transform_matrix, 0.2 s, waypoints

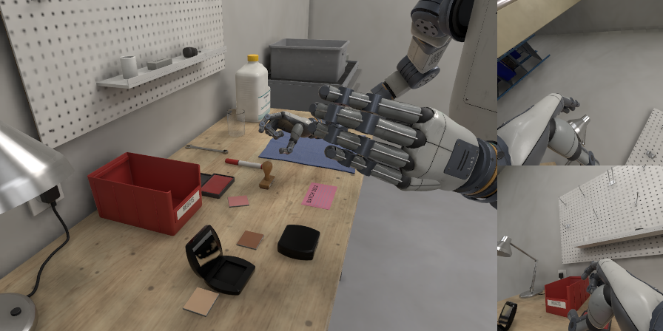R 291 -437 159, 86 35 -38, 52 -55 66, 41, tips 15 9 116, 15 85 118, 6 44 75, -10 40 66, -22 39 59. L 453 54 411, 58 -80 13, -70 -58 -42, 96, tips 15 12 123, 21 -106 124, 4 -106 125, -13 -107 122, -28 -104 102. Camera 679 344 528, -34 -82 -45, -92 39 -2
right matrix: -0.020 0.516 0.856 0.291 0.761 -0.548 0.348 -0.437 0.649 0.658 -0.382 0.159; gripper: 0.041; thumb: 0.015 0.009 0.116; index: 0.015 0.085 0.118; middle: 0.006 0.044 0.075; ring: -0.010 0.040 0.066; little: -0.022 0.039 0.059
left matrix: -0.416 -0.700 0.580 0.453 -0.152 -0.576 -0.803 0.054 0.896 -0.423 0.133 0.411; gripper: 0.096; thumb: 0.015 0.012 0.123; index: 0.021 -0.106 0.124; middle: 0.004 -0.106 0.125; ring: -0.013 -0.107 0.122; little: -0.028 -0.104 0.102

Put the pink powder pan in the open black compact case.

right matrix: 0.136 0.586 0.799 0.301 0.889 -0.428 0.162 -0.423 0.437 0.688 -0.579 0.149; thumb: 0.014 0.009 0.117; middle: 0.006 0.043 0.074; little: -0.021 0.039 0.059
left matrix: -0.416 -0.700 0.580 0.453 -0.153 -0.575 -0.803 0.054 0.896 -0.423 0.133 0.411
